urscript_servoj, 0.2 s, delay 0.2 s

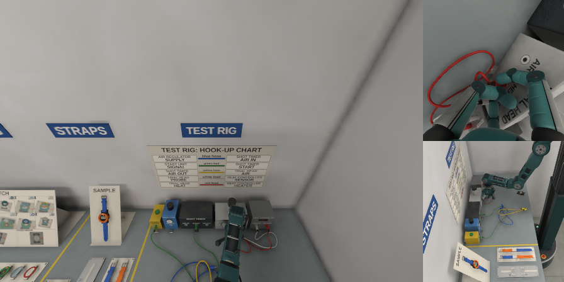R joints 16 16 82 -3 -110 -16, 498 -111 833, 46 -1 -89, 89 -2 46, 22, tips 0 30 107, 12 7 135, -12 7 135. Torso joints 753. Base. Head 0 33. Camera 117 0 1668, 84 0 -55, 0 -100 0
servoj([0.2855, 0.2810, 1.4255, -0.0583, -1.9235, -0.2735])
rq_move(218)
set_thumb([0.000, 0.030, 0.107])
set_index([0.012, 0.007, 0.135])
set_middle([-0.012, 0.007, 0.135])
set_torso([0.753])
set_base([0.000, 0.000, 0.0000])
set_head([-0.0008, 0.5788])

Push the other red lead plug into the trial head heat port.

servoj([0.3021, 0.2134, 1.4950, -0.0115, -1.7503, -0.2844])
rq_move(243)
set_index([-0.002, 0.000, 0.125])
set_middle([0.001, -0.001, 0.125])
set_base([0.000, 0.000, -0.0002])
